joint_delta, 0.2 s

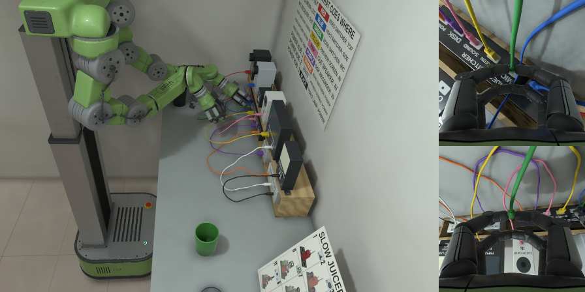R joints -46 -22 71 51 -6 -94 -3, 512 57 124, 63 -13 -77, 21 98 0, 6, tips 19 -11 131, 18 11 130, -18 6 130, -18 -6 130. L joints 24 3 34 42 78 -58 -112, 676 272 49, 79 -40 -46, 5 80 -60, 6, tips 18 11 131, 18 -11 131, -18 -5 130, -18 5 130. Torso joints 802. Base. Camera 316 -1140 1070, 12 73 -68, 99 -8 9

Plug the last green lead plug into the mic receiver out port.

R502503499498501501498494t500505497i502491494m500492496r500508496 L495511481499517527471494t500481486i500527479m500524481r500477481 B500500500
